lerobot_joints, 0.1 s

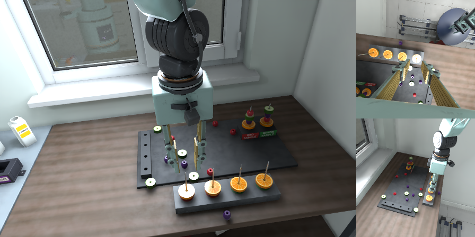R joints 21 34 126 0 19 -53, 593 -221 189, 0 0 -100, -53 85 -1, 43. Torso joints 234. Base. Camera 218 -412 659, 69 38 -61, 43 -90 -7
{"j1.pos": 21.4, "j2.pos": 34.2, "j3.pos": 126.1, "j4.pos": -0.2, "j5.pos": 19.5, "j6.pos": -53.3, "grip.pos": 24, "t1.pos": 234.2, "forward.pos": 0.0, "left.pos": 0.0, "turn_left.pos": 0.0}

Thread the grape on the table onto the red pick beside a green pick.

{"j1.pos": 24.2, "j2.pos": 35.7, "j3.pos": 124.4, "j4.pos": 0.0, "j5.pos": 20.1, "j6.pos": -56.2, "grip.pos": 20, "t1.pos": 234.0, "forward.pos": 0.1, "left.pos": 0.0, "turn_left.pos": 0.0}
